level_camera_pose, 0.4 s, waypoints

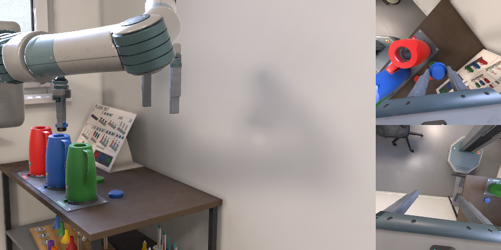R -71 180 1212, 0 100 -1, -58 0 82, 128. L -578 403 2090, 0 100 0, -4 0 100, 56. Base. Camera 626, 0 19 98, 100 -2 0
R482545553500600499442500582128 L356601773500600500496500600056 B500500500

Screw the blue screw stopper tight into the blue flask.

R482545553500600500442500582128 L361589748499600499432500573046
